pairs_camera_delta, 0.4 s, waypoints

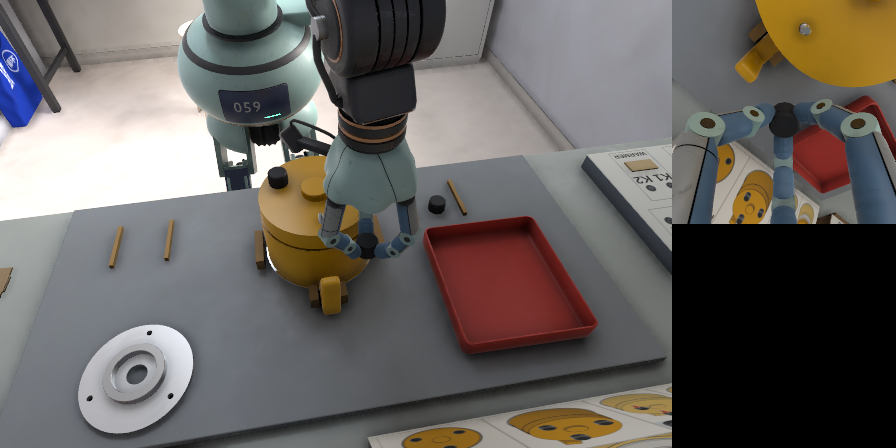R 36 20 488, 3 67 74, 86 -39 32, 20, tips 0 -17 146, 16 9 146, -16 8 146. Base. Camera 518, -2 -67 -74

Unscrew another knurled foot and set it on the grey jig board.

position x=+37 y=+52 z=+13 rotation rx=+1.2 ry=+32.3 rz=+35.5 grip=-14 thumb thumb_x=+0 thumb_y=+11 thumb_z=-5 index index_x=-14 index_y=-8 index_z=-7 middle middle_x=+12 middle_y=-7 middle_z=-6 | base forward=+0 left=+0 turn_left=+0.0
